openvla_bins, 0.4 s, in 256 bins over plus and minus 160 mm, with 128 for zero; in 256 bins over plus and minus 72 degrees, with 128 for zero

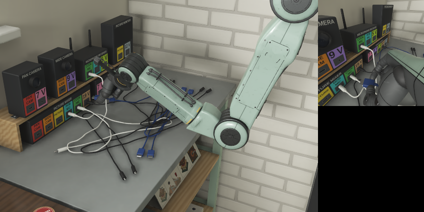R -205 -23 1360, -58 68 45, 16 -45 88, 6, tips 21 38 129, 24 72 132, 8 54 75, -13 52 67. Base. Camera 707, 2 -89 -46

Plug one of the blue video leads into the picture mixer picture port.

89 165 112 128 151 141 0 128 128 128 128 128 128 128 128 128 128 128 128 128 128 128
